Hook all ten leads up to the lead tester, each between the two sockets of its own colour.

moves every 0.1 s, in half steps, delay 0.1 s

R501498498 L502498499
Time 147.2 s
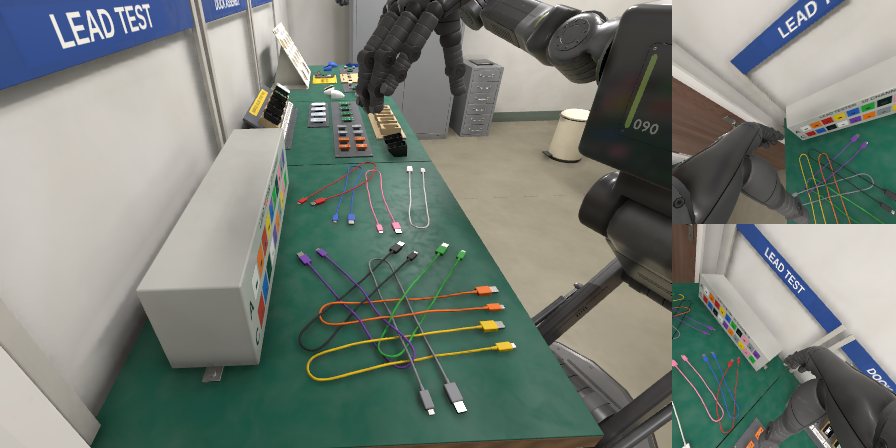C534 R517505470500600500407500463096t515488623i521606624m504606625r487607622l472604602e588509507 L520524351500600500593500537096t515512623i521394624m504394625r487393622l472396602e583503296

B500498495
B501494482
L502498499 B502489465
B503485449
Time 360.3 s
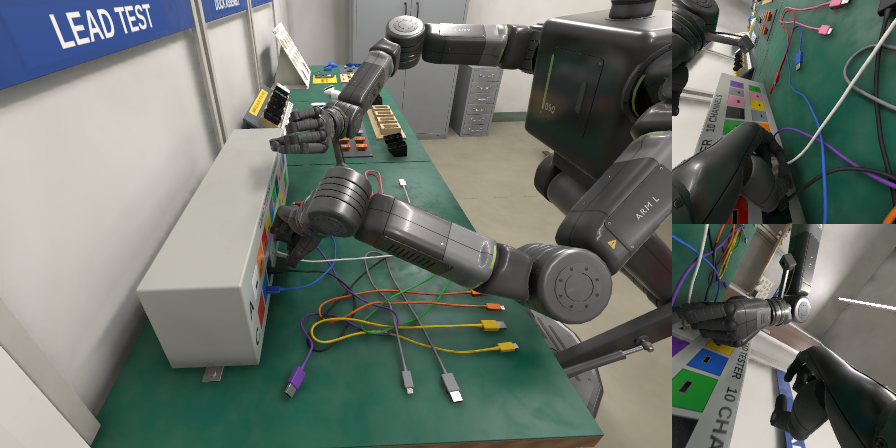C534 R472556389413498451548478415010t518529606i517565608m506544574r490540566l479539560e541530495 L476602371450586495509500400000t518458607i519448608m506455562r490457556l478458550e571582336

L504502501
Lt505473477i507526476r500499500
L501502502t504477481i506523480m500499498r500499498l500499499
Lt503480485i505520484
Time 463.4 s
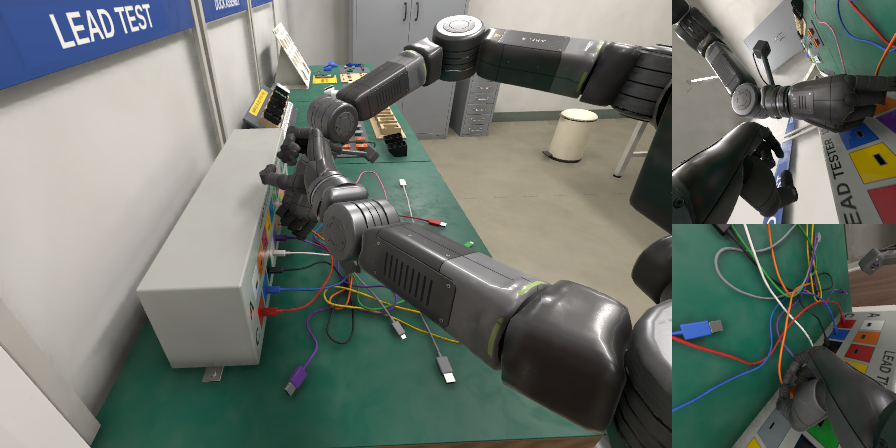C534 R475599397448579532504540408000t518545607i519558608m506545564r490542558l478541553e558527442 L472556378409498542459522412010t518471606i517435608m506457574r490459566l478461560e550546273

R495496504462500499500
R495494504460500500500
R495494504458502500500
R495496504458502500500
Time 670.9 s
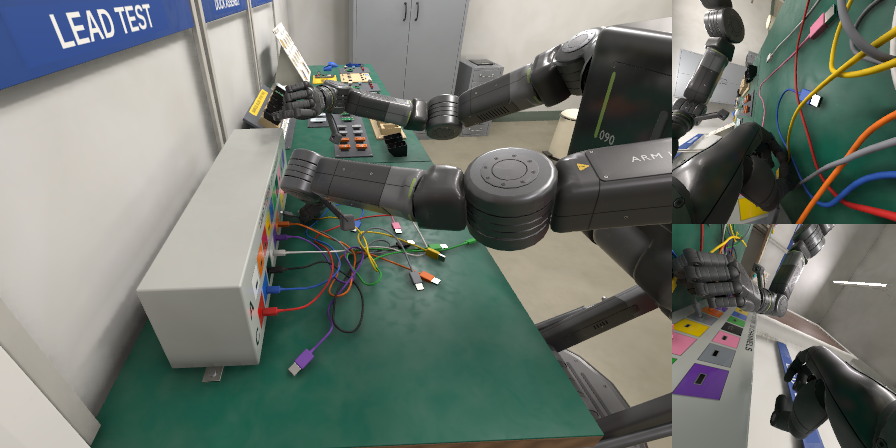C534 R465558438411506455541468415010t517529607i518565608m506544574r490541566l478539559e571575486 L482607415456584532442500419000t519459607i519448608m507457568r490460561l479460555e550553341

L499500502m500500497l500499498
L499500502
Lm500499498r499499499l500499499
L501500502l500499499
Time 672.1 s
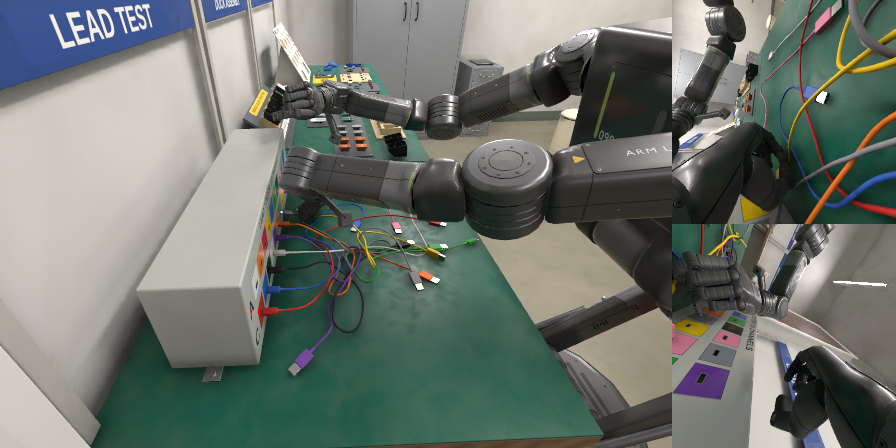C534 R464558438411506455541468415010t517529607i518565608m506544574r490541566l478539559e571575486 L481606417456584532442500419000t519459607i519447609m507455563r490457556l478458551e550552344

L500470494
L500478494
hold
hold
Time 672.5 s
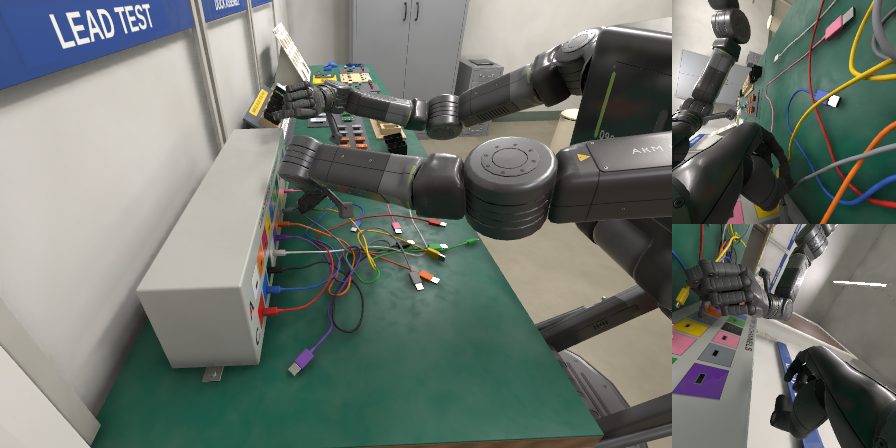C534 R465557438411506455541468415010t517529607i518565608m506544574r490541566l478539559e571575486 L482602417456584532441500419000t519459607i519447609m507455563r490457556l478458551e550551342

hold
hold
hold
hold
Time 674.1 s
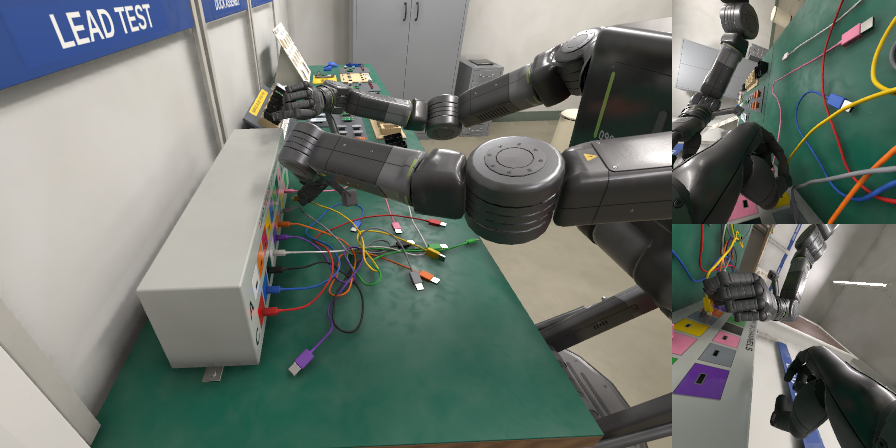C534 R464558438411506455541468415010t517529607i518565608m506544574r490541566l478539559e571575486 L481597416456585528447500415000t518456606i519447609m507455563r489457556l478458551e549549338

L504492501499494498500t502486489i504517487
L504492499499494498500t502486490i504517488l501500500
L504492499m500500501r500500501l501501501
hold
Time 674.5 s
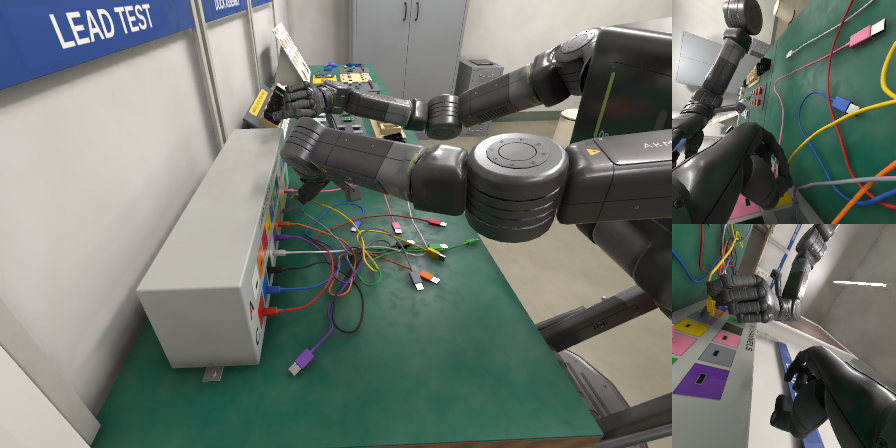C534 R464558438411506455541468415010t517529607i518565608m506544574r490541566l478539559e571575486 L481596416456586526450501413000t518457606i519448609m507454561r490456554l478457549e548547336

Lm500501501
hold
hold
L502498499500496500500m500500501
L502498501500492500500
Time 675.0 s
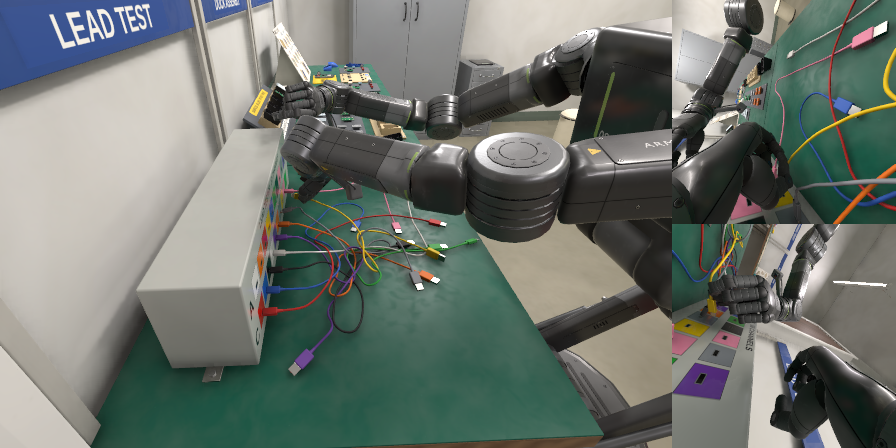C534 R464558438411506455541468415010t517529607i518565608m506544574r490541566l478539559e571575486 L481596416456586526451500413000t518457606i519448609m507455562r490456555l478458550e548547336

L503498503500488500500l500500501
L505498503500488500500
L502498501500488500500
L502498501500488500500
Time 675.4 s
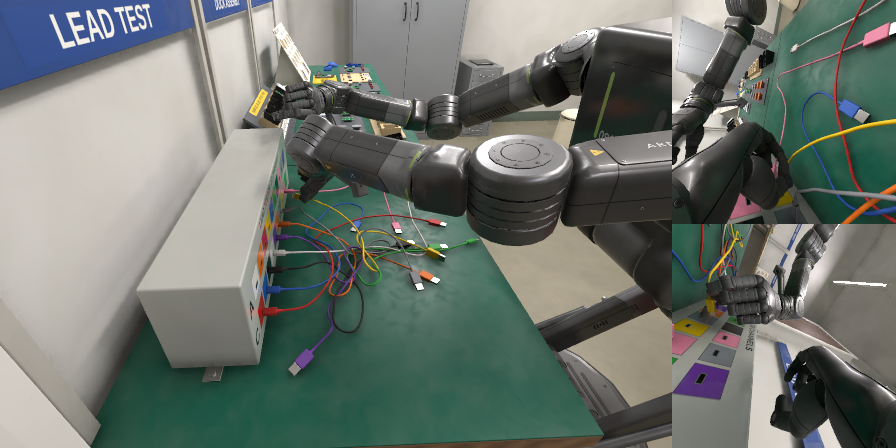C534 R464558438411506455541468415010t517529607i518565608m506544574r490541566l478539559e571575486 L482596417454586522457500410000t518457606i519448609m507455563r490456556l478458551e548546334

L503498503499488498500r500501500
L503498503499488498500
L503498503500490500500
L502498501500490500500
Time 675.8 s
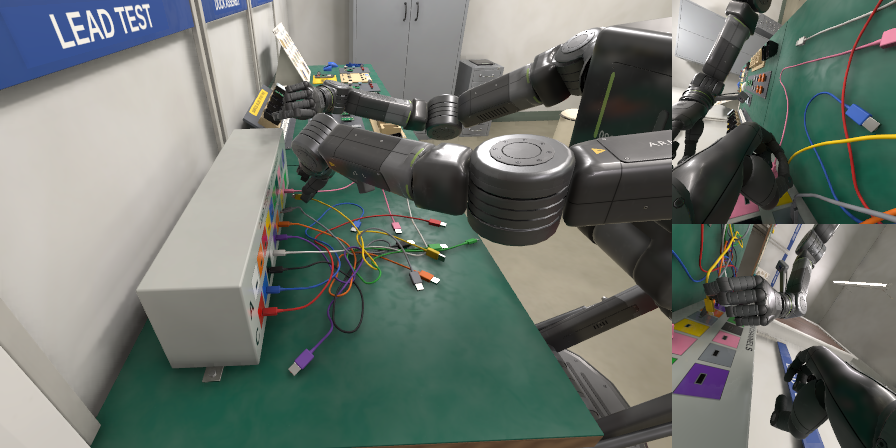C534 R464558438411506455541468415010t517529607i518565608m506544574r490541566l478539559e571575486 L482596418453587518465500406000t518457606i519448609m507455563r490457556l478458551e548546334

L502498501500488500500
L502498501500488500500
L502498501500488500500
L502498501499490498500
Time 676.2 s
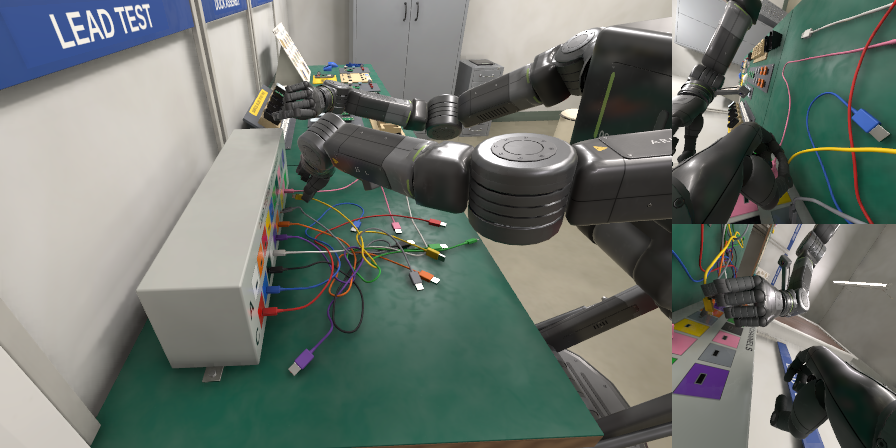C534 R464558438411506455541468415010t517529607i518565608m506544574r490541566l478539559e571575486 L481597418452587514472500404000t518457606i519448609m507455563r490457556l478458551e547545333

L503498503499490498500
L503498503500488500500
L503498503500488500500
L502498501500488500500
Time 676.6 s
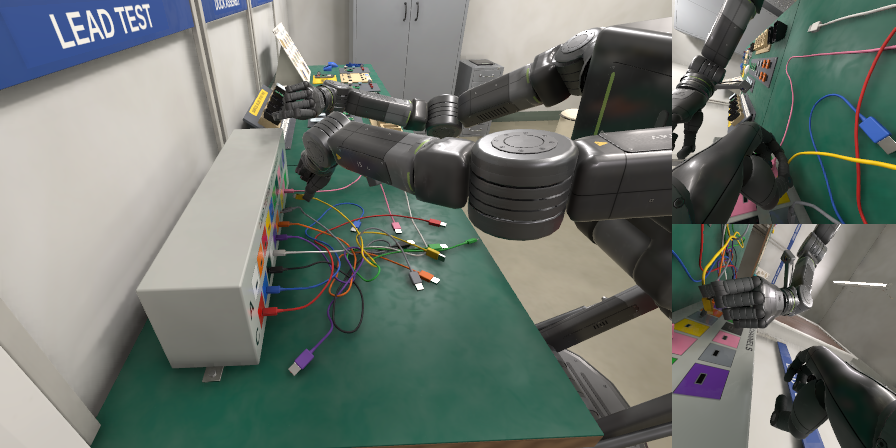C534 R464558438411506455541468415010t517529607i518565608m506544574r490541566l478539559e571575486 L481597419452587510480500402000t518457606i519448609m507455563r490457556l478458551e547544333

L501500502501490498500
L500502500502490499500
L502504499500490500500
L502502499500490500500e501506504
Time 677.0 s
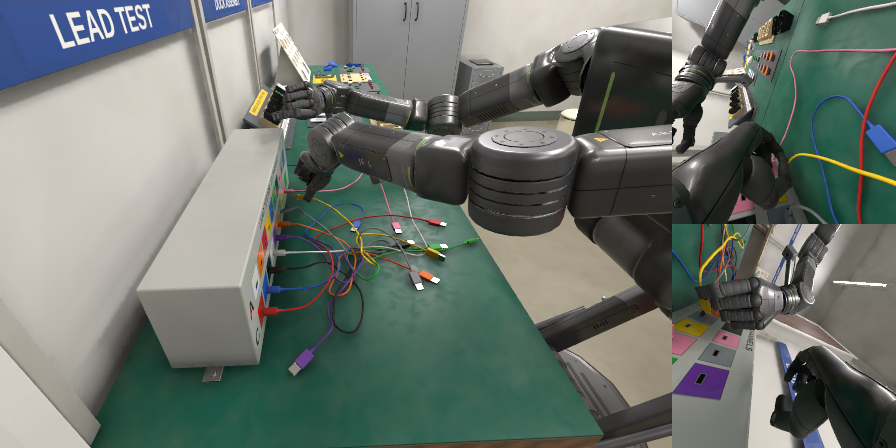C534 R464558438411506455541468415010t517529607i518565608m506544574r490541566l478539559e571575486 L481598419452588507487501401000t518457606i519448609m507455563r490457556l478458551e547543333

L502502499499490498500
L502504499499490498500
L500502500500490500500
L500502500500492500500
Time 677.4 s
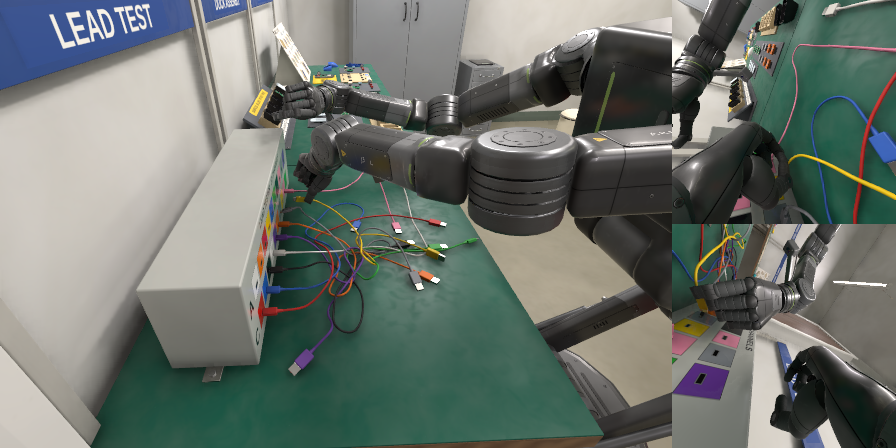C534 R464558438411506455541468415010t517529607i518565608m506544574r490541566l478539559e571575486 L481599419453588503494500400000t518457606i519448609m507455563r490457556l478458551e547543333

L502502499
hold
hold
hold
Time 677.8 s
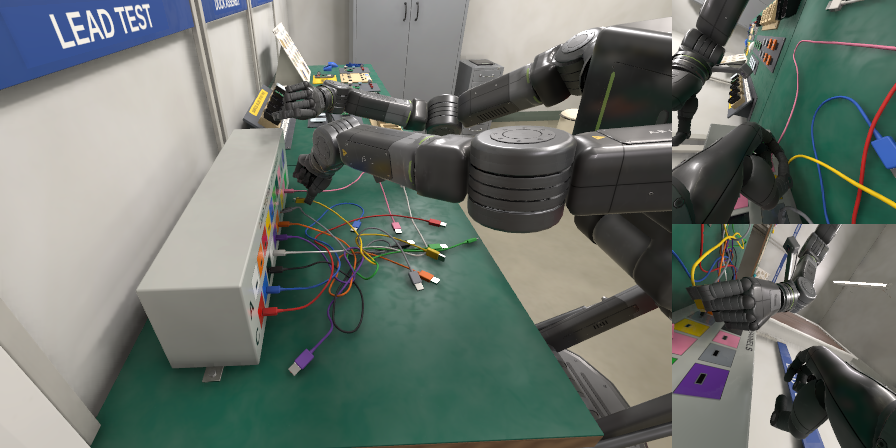C534 R464558438411506455541468415010t517529607i518565608m506544574r490541566l478539559e571575486 L481599420453588502497500400000t518457606i519448609m507455563r490457556l478458551e547543334

hold
hold
hold
hold
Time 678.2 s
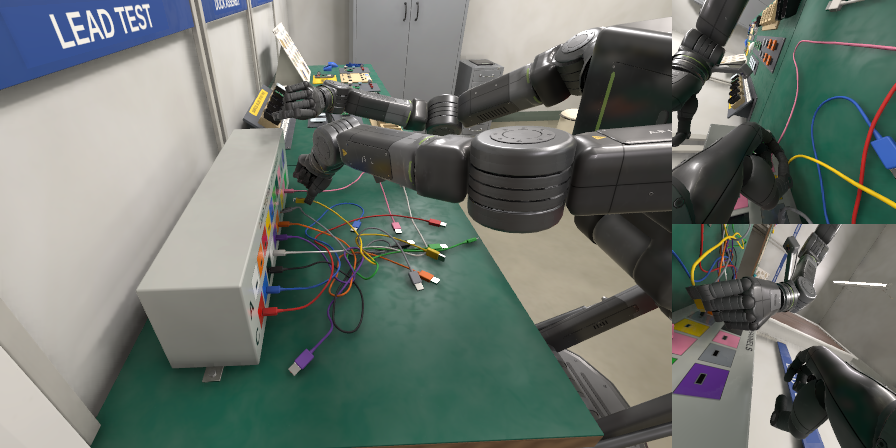C534 R464558438411506455541468415010t517529607i518565608m506544574r490541566l478539559e571575486 L481599420453588502497500400000t518457606i519448609m507455563r490457556l478458551e547543334

L504502501500504500500t501487491i503515489
L507506502499510498500t501490494i503512492
L507508502501512498500t500493496i502510494
L507508502501514498500t500495497i502508495
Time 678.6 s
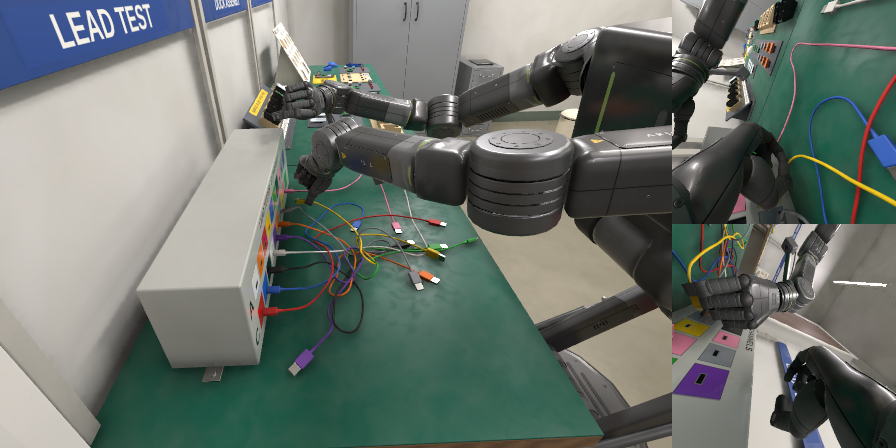C534 R464558438411506455541468415010t517529607i518565608m506544574r490541566l478539559e571575486 L481600420454589503493500400000t518457606i519448609m507455563r490457556l478458551e547544335

L507508502499512498500t500496497i501507495
L507508504499512498500i500506496l501500500
L507508504499512498500
L509510502499514498500t501495498m500500501r500500501
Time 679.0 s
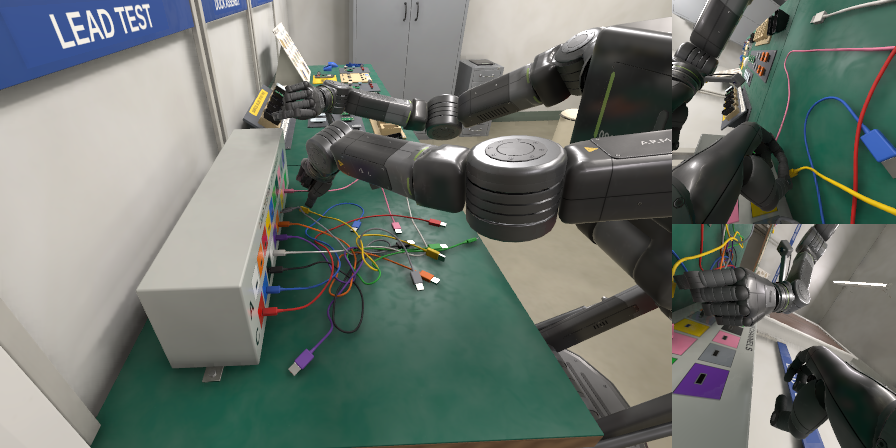C534 R464558438411506455541468415010t517529607i518565608m506544574r490541566l478539559e571575486 L482602421455589507485500401000t517458606i519448609m507455563r490457556l478458551e548547336

L507508502499514498500i501505497
L505508503499512498500l500500501
L505510503500510500500
L507510502500506500500t501497499i501503498
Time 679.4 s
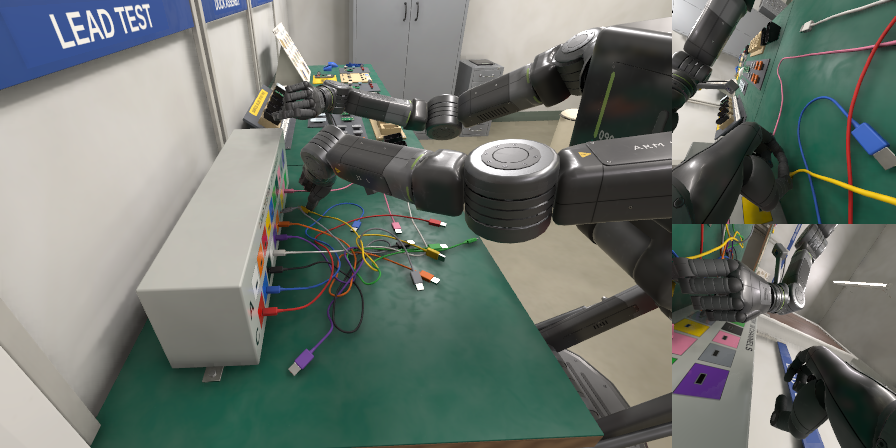C534 R464558438411506455541468415010t517529607i518565608m506544574r490541566l478539559e571575486 L483605422458590511475500403000t517458606i519448609m507455564r490457557l478458551e549550340

L505508503t501498499m500501502r500501502l501501501
L506508505i501503498m499501503l501501502
L504506507m499501503r500501502l501501502
L507502508i500502498m500500502r500501502
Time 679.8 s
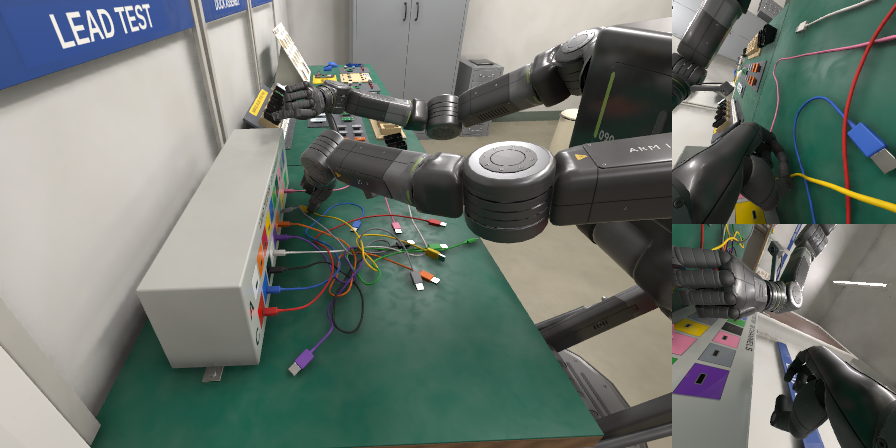C534 R464558438411506455541468415010t517529607i518565608m506544574r490541566l478539559e571575486 L484607423458590512474500404000t518458606i519448609m506456566r490458559l478459553e550551342

L507500508i500504497l500500501
L507502508t500497498i501505497
Lr500500499
Lm500500499r500499499l501500499
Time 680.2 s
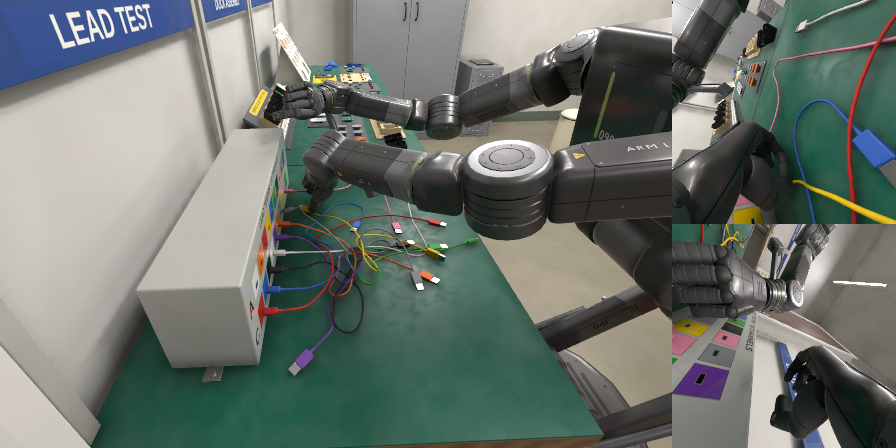C534 R465558438411506455541468415010t517529607i518565608m506544574r490541566l478539559e571575486 L484608425458590512474500404000t518458606i520448608m507456567r490459560l478460554e550552344

L504500499500502500500t500496499i500505498
hold
hold
Li501505497
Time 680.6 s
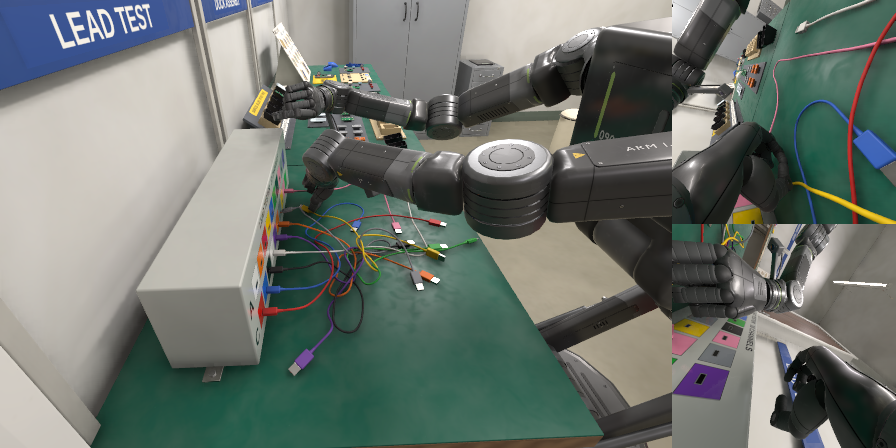C534 R465558438411506455541468415010t517529607i518565608m506544574r490541566l478539559e571575486 L484608426458590512473500404000t517459606i519449608m507456566r490458559l479460553e550552344

Lt501497499i501503498m500500501
Lt501503500i500496499m500501503r500500502l500500502
Lt501510501i499489499m500500505l500501504
Lt500512501i498488500m499500506r500503504l500501503
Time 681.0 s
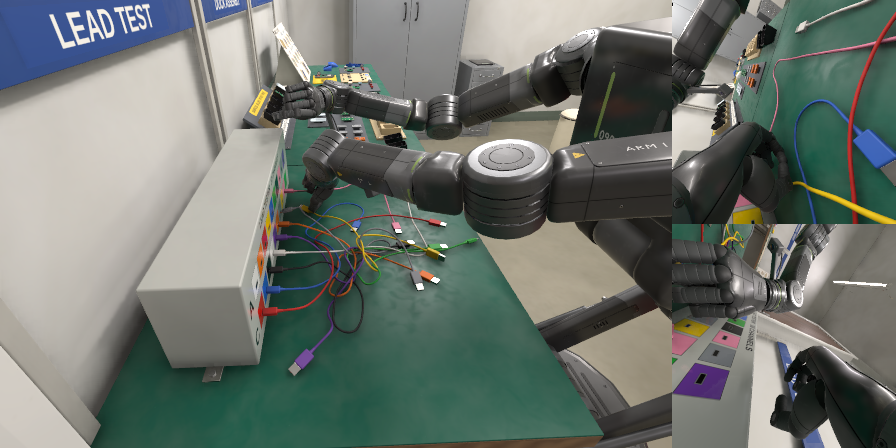C534 R464558438411506455541468415010t517529607i518565608m506544574r490541566l478539559e571575486 L484608426458590512473500404000t518460606i519447607m507457568r490458560l479460555e550552344

Li498489501m499500505r500502504
Lt500506501i499493501m500500502l500500502
L501498498t500504500i499495500m500500502r500500502
Lm500500501
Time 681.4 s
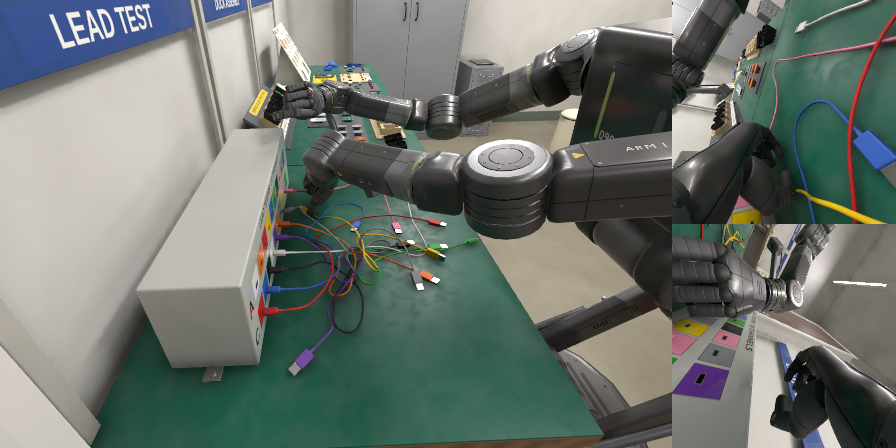C534 R465558438411506455541468415010t517529607i518565608m506544574r490541566l478539559e571575486 L485608426458590512473500404010t517471607i518435608m506457573r490460565l478461558e550552344

Lr500500501l500500501
hold
L503496497
L503490497t500500501i500501501
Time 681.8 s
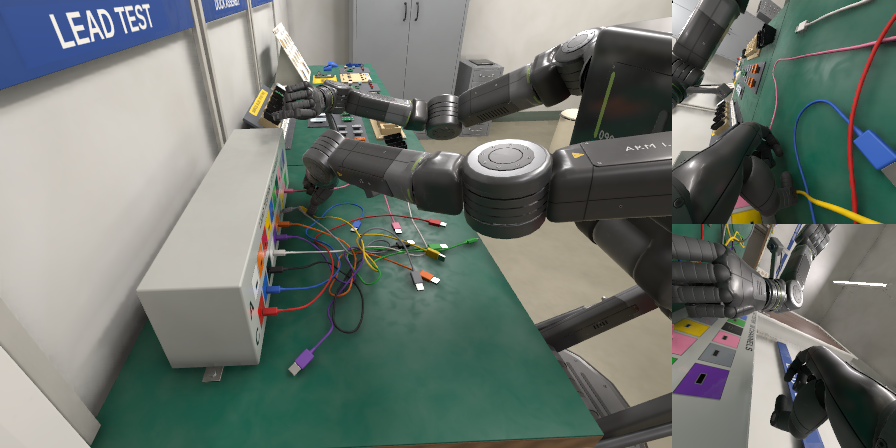C534 R464558438411506455541468415010t517529607i518565608m506544574r490541566l478539559e571575486 L484608426458590512473500404013t517472606i517432607m506457574r490460566l478461559e550552344

L501484498i500502501
L504480499t500499500i500503500
L507474496499496498500
L512464492499492496500t500499500
